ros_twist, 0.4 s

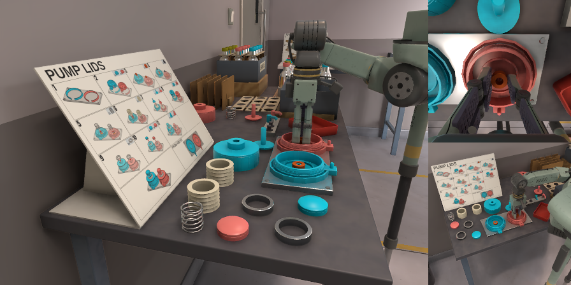R 512 34 48, 0 0 -100, -27 -96 0, 25. Base. Camera 712 797 315, 4 -94 -35, -100 -3 -2

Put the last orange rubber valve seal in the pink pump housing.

twist: {linear: {x: 0.000, y: 0.000, z: -0.001}, angular: {x: 0.00, y: 0.00, z: 0.00}}
gripper: {position: 0.034}
cmd_vel: {linear: {x: 0.000, y: 0.000}, angular: {z: 0.000}}
